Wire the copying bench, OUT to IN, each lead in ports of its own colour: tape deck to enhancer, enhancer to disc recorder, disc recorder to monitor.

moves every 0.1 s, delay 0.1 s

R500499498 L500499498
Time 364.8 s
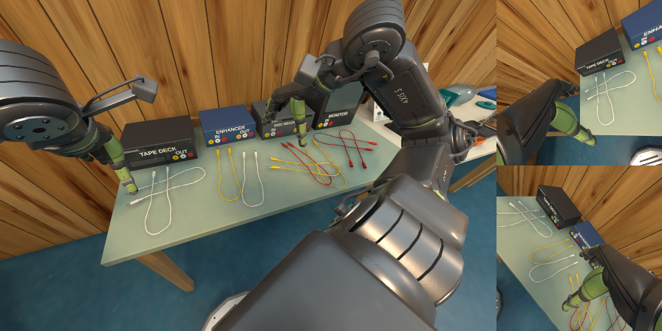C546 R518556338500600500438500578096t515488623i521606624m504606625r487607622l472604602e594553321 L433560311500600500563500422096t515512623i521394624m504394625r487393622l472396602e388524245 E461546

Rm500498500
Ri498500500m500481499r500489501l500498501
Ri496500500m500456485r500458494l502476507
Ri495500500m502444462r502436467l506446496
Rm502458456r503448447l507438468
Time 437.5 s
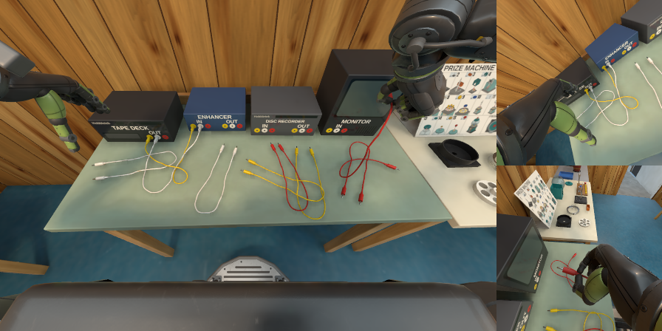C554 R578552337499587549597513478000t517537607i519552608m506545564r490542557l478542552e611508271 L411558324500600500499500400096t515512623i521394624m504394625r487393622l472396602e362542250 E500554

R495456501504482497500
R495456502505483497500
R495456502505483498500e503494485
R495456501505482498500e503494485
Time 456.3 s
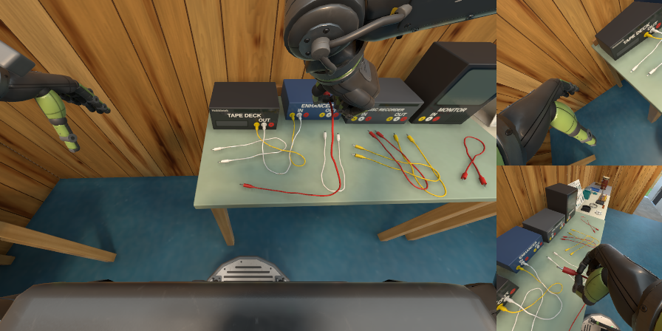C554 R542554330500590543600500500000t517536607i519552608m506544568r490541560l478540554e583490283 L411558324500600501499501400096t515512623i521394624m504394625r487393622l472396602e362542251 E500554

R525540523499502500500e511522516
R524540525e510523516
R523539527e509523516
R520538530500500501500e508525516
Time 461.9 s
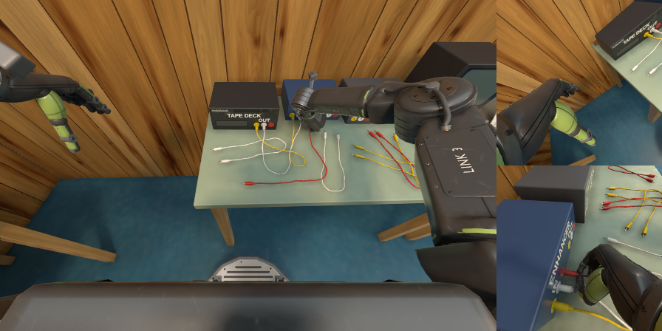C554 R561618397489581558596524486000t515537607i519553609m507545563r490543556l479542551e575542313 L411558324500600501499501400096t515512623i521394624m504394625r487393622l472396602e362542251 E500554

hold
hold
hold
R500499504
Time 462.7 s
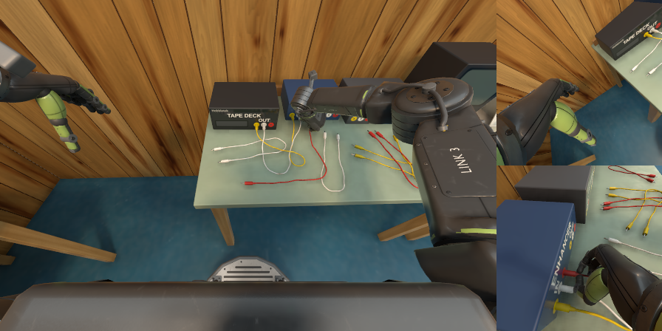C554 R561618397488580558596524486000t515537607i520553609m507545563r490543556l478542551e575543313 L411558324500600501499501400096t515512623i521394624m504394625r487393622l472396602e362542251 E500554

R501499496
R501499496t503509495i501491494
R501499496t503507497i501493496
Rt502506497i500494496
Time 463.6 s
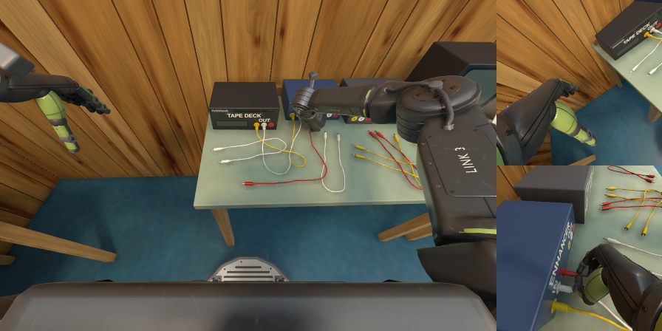C554 R561617396489581558596524485000t517536607i519552609m507545564r490543557l478542551e576542312 L411558324500600500499500400096t515512623i521394624m504394625r487393622l472396602e362542250 E500554

R501500498t501503498i500498498m500499503r500500502l500499502
R501499497t500499499i499505499m500500506r500498506
R501497496t500495500i498510499m500498508r501496506l500499504
R501492496t500494501i499510500m500500505r500498506
R500483496500499500500t500496500m500501503r500500505
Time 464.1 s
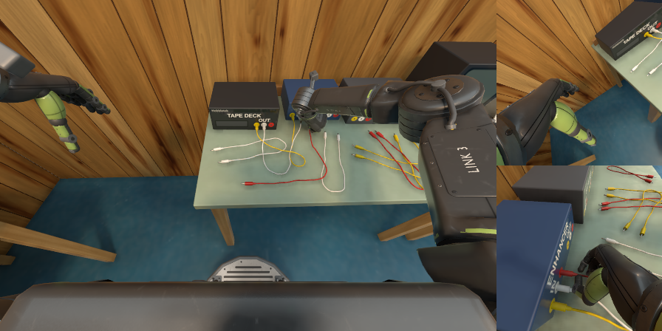C554 R561616395489581558596524485004t517533607i518560608m507543571r490539563l478540555e576541311 L411558324500600500499500400096t515512623i521394624m504394625r487393622l472396602e362542250 E500554

R497476494500497500500m500500502r500500502l500500502
R491478486500491499500m500500503r500500502
R486485478499485498500l500500502
R483493474498482497500e519491490
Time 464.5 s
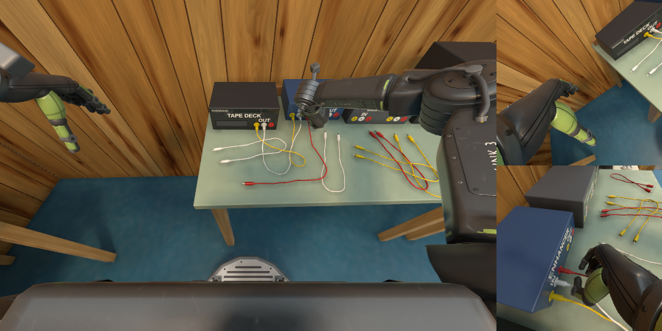C554 R556608387481582554598521501007t517531607i518563608m507544574r490540566l478540558e582533308 L411558324500600500499500400096t515512623i521394624m504394625r487393622l472396602e362542250 E500554

R482497473498482497500l501500501e518497491
R483499473498482498500l501499502
R482499473499482498500l501500501
R482499473499482497500l500499501
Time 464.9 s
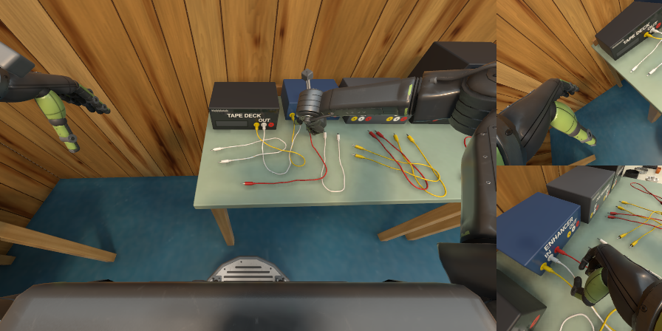C554 R548608377472584547595518525007t517531607i518563608m507544574r490540567l479539559e589531304 L411558324500600500499500400096t515512623i521394624m504394625r487393622l472396602e362542250 E500554

R482499473499482497500
R482499473499482497500
R483499473500482497500
R483500473500481497500
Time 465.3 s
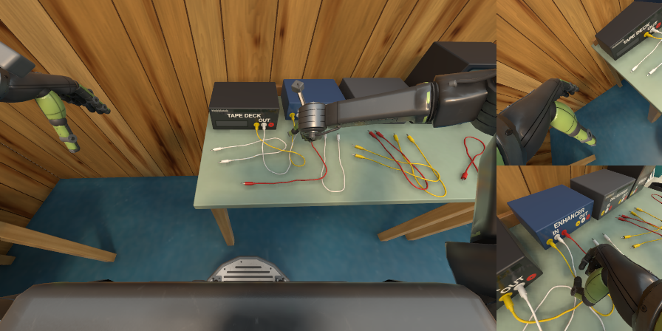C554 R539608365464586537586514550007t517531607i518563608m507544574r490540567l478539559e593529301 L411558324500600500499500400096t515512623i521394624m504394625r487393622l472396602e362542250 E500554

R482500473500481497500e511505494
R482499473500482497500
R482499473500482497500
R482499474501482497500
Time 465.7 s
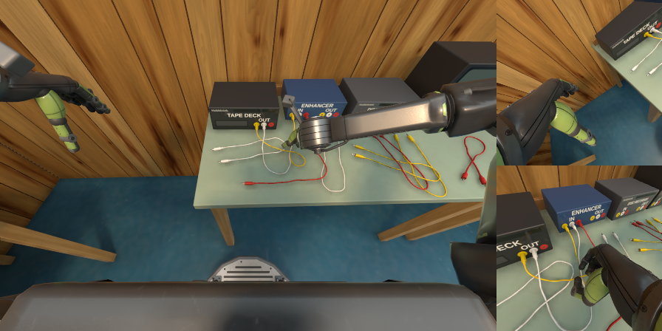C554 R530607353460588526568510572007t517531607i518563608m507544574r490540567l478539559e596529299 L411558324500600500499500400096t515512623i521394624m504394625r487393622l472396602e362542250 E500554

R482499474501482498500
R481499473501482498500
R482499473501482497500
R482500472501482497500e502506500
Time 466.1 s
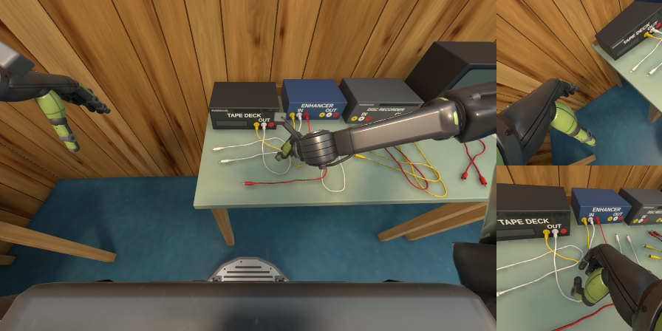C554 R521607341458589516546506588007t517531607i518563608m507544574r490540567l478539559e597529299 L411558324500600500499500400096t515512623i521394624m504394625r487393622l472396602e362542250 E500554

R481500472501482497500e502509501
R481499473502482498500e501504501
R481499473502481498500e497500502
R482501473502482498500e498504503
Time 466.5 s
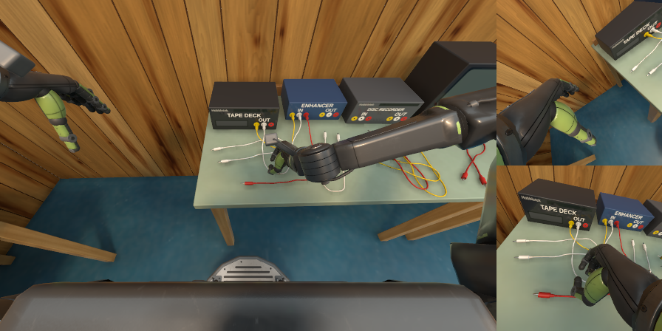C554 R513607329458591506520503598007t517531607i518563608m507544574r490540567l478539559e596531299 L411558324500600500499500400096t515512623i521394624m504394625r487393622l472396602e362542250 E500554

R483503475502483499500e498513503
R488510482502488499500e500519504
R494516490501493499500e497517505
R498512494500497500500
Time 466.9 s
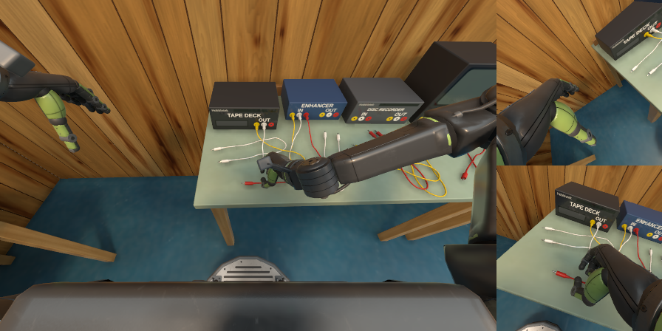C554 R507612321460592500501500600007t517531607i518563608m507544574r490540567l478539559e595537302 L411558324500600500499500400096t515512623i521394624m504394625r487393622l472396602e362542251 E500554

hold
hold
hold
hold
R496507502
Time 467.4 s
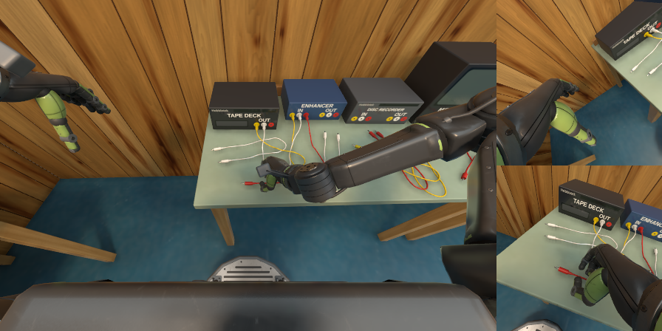C554 R506613320459591500501500600007t517531607i518563608m507544574r490540567l478539559e595538302 L411558324500600500499500400096t515512623i521394624m504394625r487393622l472396602e362542250 E500554

R491515505500501500500
R490518505
R492518504500502500500
R496515502
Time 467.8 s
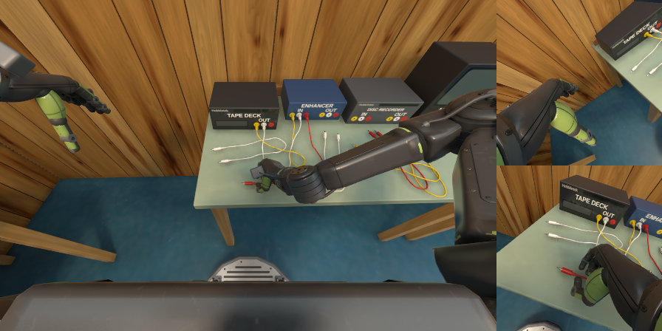C554 R503620322460592500502500600007t517531607i518563608m507544574r490540567l478539559e590545305 L411558324500600500499500400096t515512623i521394624m504394625r487393622l472396602e362542250 E500554

R499511500
R501505499
hold
R501501499
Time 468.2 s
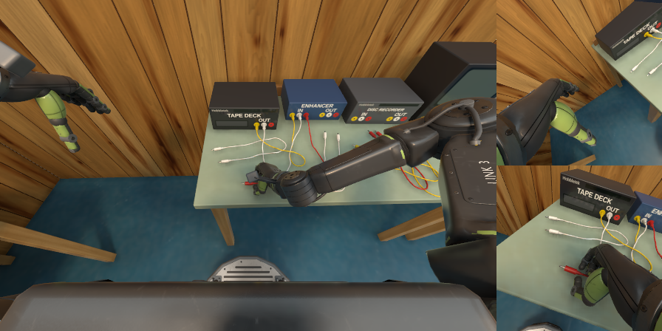C554 R502624323460591501503500600006t518532606i518563608m507544574r490540567l478539559e589547306 L411558324500600501499501400096t515512623i521394624m504394625r487393622l472396602e362542251 E500554

hold
hold
Rt500504500i500495500
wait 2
Ri501495500
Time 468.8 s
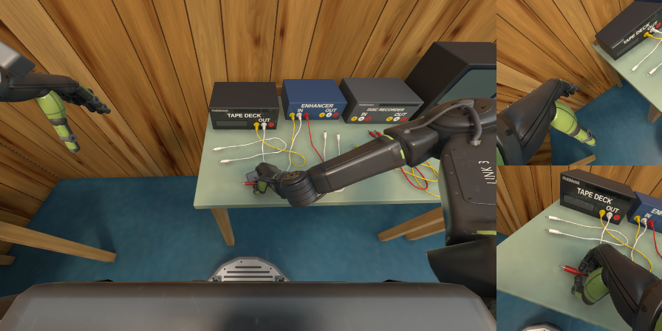C554 R502624323460591501503500600001t518535606i518559607m507544574r490540567l478539559e589547306 L411558324500600500499500400096t515512623i521394624m504394625r487393622l472396602e362542250 E500554

Rt499502501
Rt499497501i500496501
hold
Rt500500499i500499499m500500499r500500499
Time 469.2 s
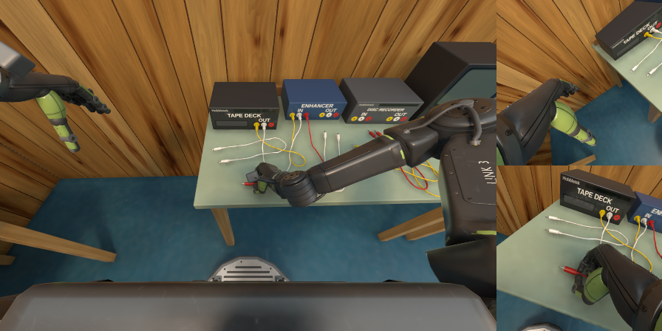C554 R502624323460591501503500600000t518535606i519554608m507544574r490540567l478539559e589547306 L411558324500600500499500400096t515512623i521394624m504394625r487393622l472396602e362542250 E500554

Rt500503499i501497498m500500497r500500497l501501498
Rt500504498
R501498499t500505499i501496499m500500497r500500497l501501497
R501493499m500500497r500500497
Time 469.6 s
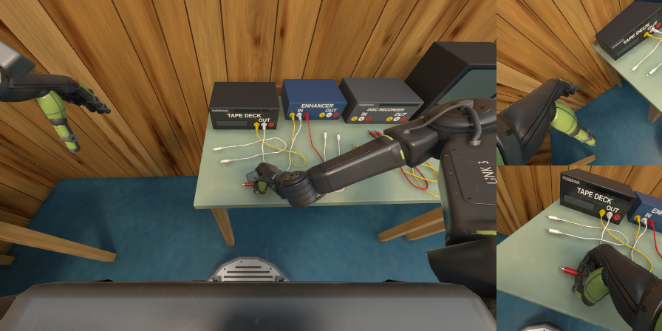C554 R502624323460592501503500600000t518536605i519553607m507544571r490540564l479540557e589547306 L411558324500600500499500400096t515512623i521394624m504394625r487393622l472396602e362542251 E500554

R501488499t500504499m500500497r500500497l500500498
R501486499t500502499i500498499m500500497r500500497l500500498e501486500
R501488499m500500497l500500498
Rr500501499
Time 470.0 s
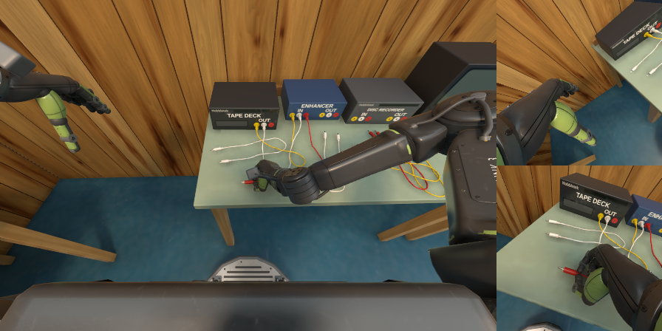C554 R502619323460592501503500600000t518536606i519553608m507544567r490540560l479540555e589543306 L411558324500600501499501400096t515512623i521394624m504394625r487393622l472396602e362542250 E500554

Rm499500500r500502499
Rm500500501
hold
R501492500t500504499i500497499
R502481502500502501500i500496498m500500499
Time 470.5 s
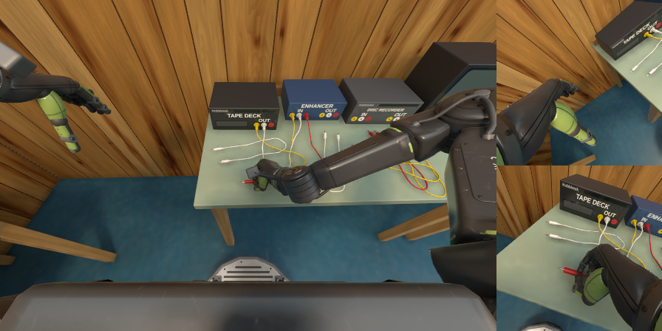C554 R502618323460592501503500600000t518536606i519553608m507544567r490542560l479540554e590542306 L411558324500600500499500400096t515512623i521394624m504394625r487393622l472396602e362542250 E500554

R504478506499507501500m500500498r500501499l500501499
R506485512498513501500t500504498r500501498
R507493516497517502500m500500498l500501499
R508497518497518502500
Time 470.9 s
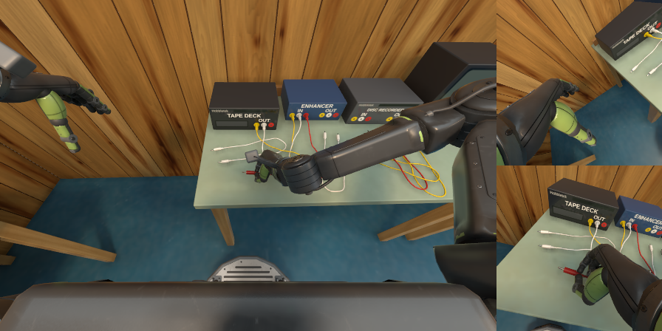C554 R504611328458591506520503598000t518537606i519553608m507544565r490542558l478541553e589539306 L411558324500600501499501400096t515512623i521394624m504394625r487393622l472396602e362542250 E500554

R508499518498518502500
R508499517498519502500e490501505
R508499517497519502500
R507499518498518502500
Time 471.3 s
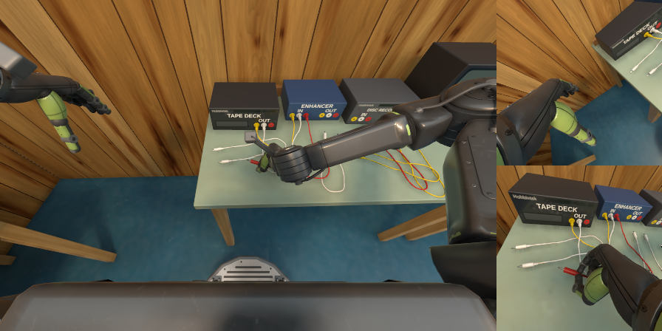C554 R507612337459590514547508588000t517537606i519553608m507544565r490542558l478541553e586540307 L411558324500600501499501400096t515512623i521394624m504394625r487393622l472396602e362542250 E500554

R508500517498518502500
R508499517498518503500
R508499517499518503500
R507499518499518503500
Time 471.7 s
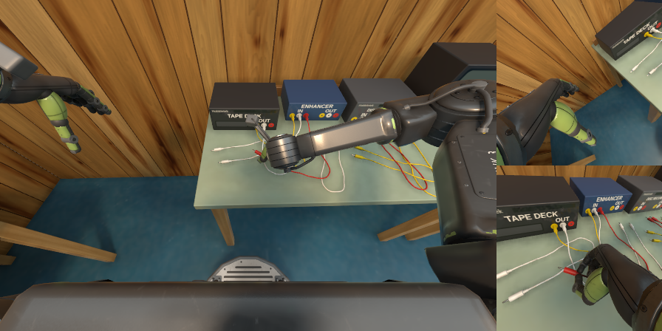C554 R511612345460589523569513571000t517537606i519553608m507544565r490542558l478541553e583542309 L411558324500600500499500400096t515512623i521394624m504394625r487393622l472396602e362542250 E500554

R507499518499518503500
R507499517499519503500
R508499517499519503500
R508499517500518503500
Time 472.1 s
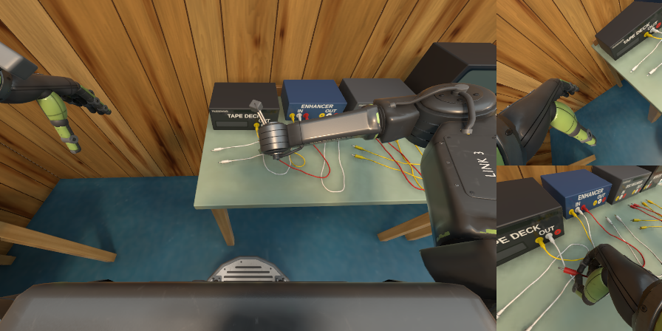C554 R514612354464588532586517548000t517537606i519553608m507544565r490542558l478541553e579544310 L411558324500600500499500400096t515512623i521394624m504394625r487393622l472396602e362542250 E500554

R508499518500518503500
R507499518500518503500
R507499517500518503500
R507499517500518504500
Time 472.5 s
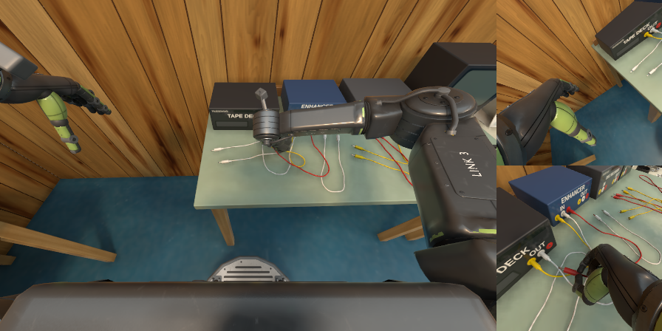C554 R517612363471586541595521523000t517537606i519553608m507544565r490542558l478541553e575546312 L411558324500600500499500400096t515512623i521394624m504394625r487393622l472396602e362542250 E500554

R507501519501518504500
R507506521501517503500
R506511520501513502500
R504516517501507501500
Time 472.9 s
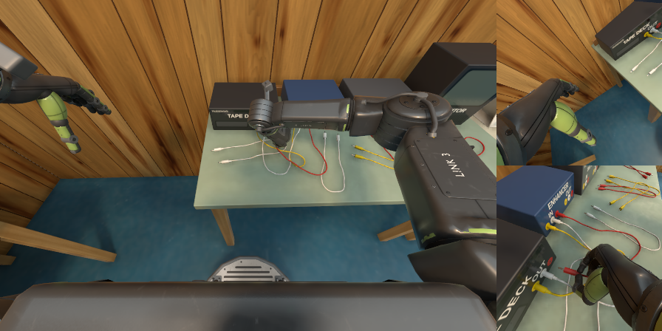C554 R520615372478584549597526499000t517537606i519553608m507544565r490542558l478541553e569550314 L411558324500600500499500400096t515512623i521394624m504394625r487393622l472396602e362542250 E500554

R502515511l500500499
R501506505500501500500
R501500500
hold
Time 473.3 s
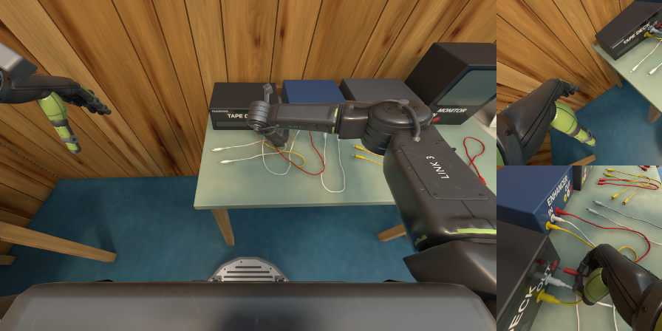C554 R521619375479585549597526496000t517537606i519553608m507544565r490542558l478541552e567553314 L411558324500600500499500400096t515512623i521394624m504394625r487393622l472396602e362542250 E500554

hold
hold
R502499502500501500500
R502499504499502500500
R501499505499502501500
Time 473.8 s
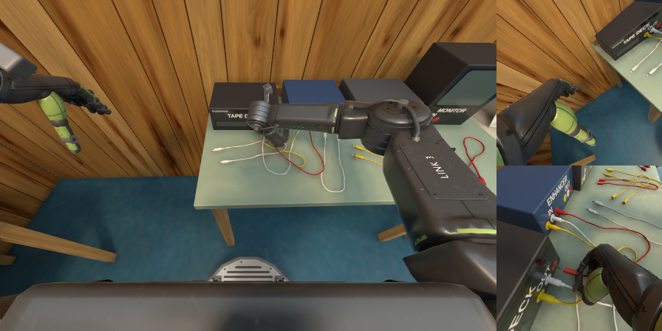C554 R521619376480585549597526495000t517537606i519553608m507544565r490542558l478541552e566553314 L411558324500600500499500400096t515512623i521394624m504394625r487393622l472396602e362542250 E500554

R501499504
R501499504
R501499503
hold
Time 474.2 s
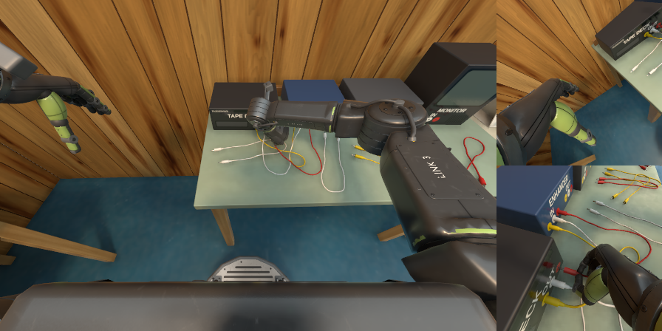C554 R521619378480585549596526494000t517537606i519553608m507544565r490542558l478541552e565553314 L411558324500600500499500400096t515512623i521394624m504394625r487393622l472396602e362542250 E500554

R501499500
hold
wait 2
R501497501502500500500
R501496503503499500500t501505497i501495497m500501499r499500499
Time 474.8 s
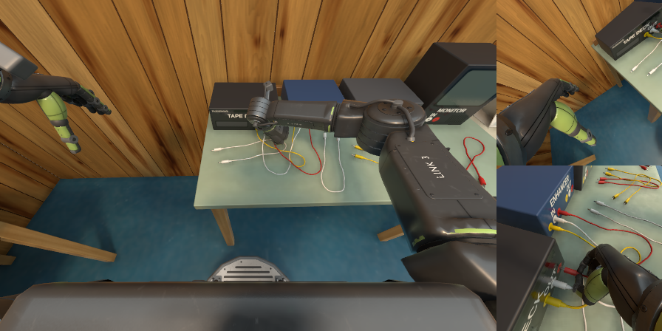C554 R521619379480585549596527494000t517537606i519553608m507544565r490542558l478541552e565553314 L411558324500600500499500400096t515512623i521394624m504394625r487393622l472396602e362542250 E500554

R502496505t501506497i501494497
R501497507t501507496i501493496m500501499
R500497508t501508496i501492496m500500499r500501499l500501499
R500498508t502509496i502491495
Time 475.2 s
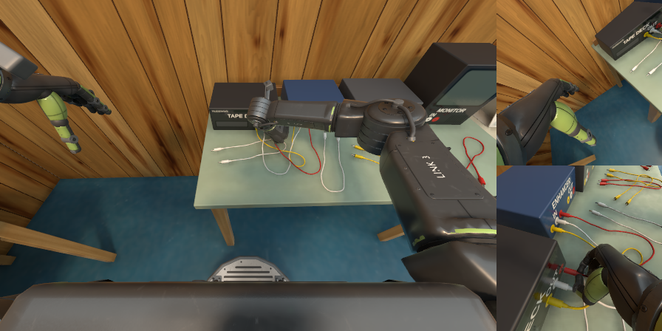C554 R521618381479584550596526495000t517537606i519554608m507545564r490542557l478541552e564553315 L411558324500600501499501400096t515512623i521394624m504394625r487393622l472396602e362542250 E500554

R500497509
R500497509
hold
R500497510
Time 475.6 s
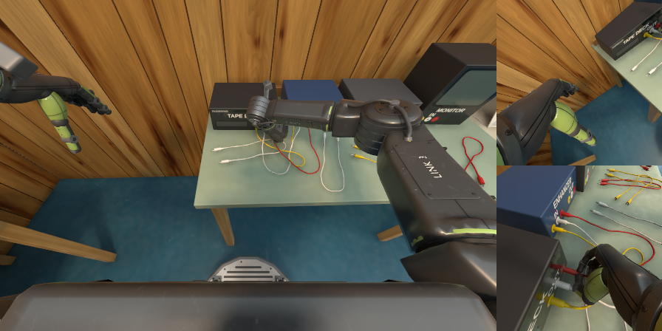C554 R521618382480584550596526495000t518537606i520554608m507545563r490543556l478542551e563553316 L411558324500600501499501400096t515512623i521394624m504394625r487393622l472396602e362542251 E500554

hold
hold
hold
hold
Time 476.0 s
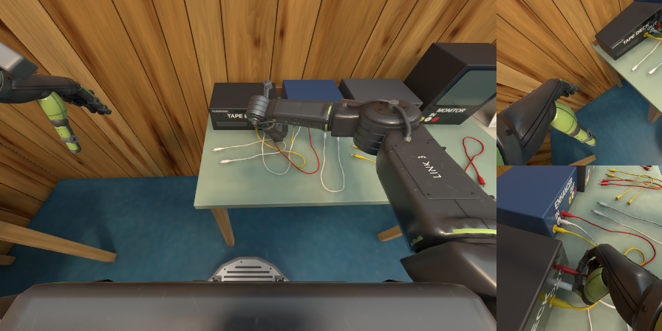C554 R521618382480584550596526495000t518537606i520554608m507545563r490543556l478542551e563553315 L411558324500600501499501400096t515512623i521394624m504394625r487393622l472396602e362542251 E500554

R501498503
R501498499
R501499498
R500499497
R500498497
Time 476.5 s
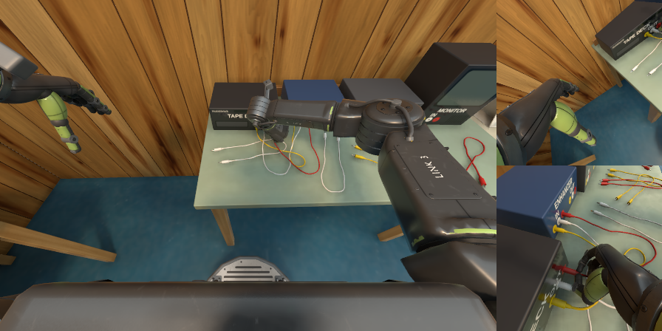C554 R521618381480584551596526495000t518537606i521554609m507545563r490543556l478542551e564553314 L411559324500600500499500400096t515512623i521394624m504394625r487393622l472396602e362542250 E500554

Rt500506497i500492496
Rt500507496i500491495
Rt500508495i500491494
Rt500509495i501490494
hold
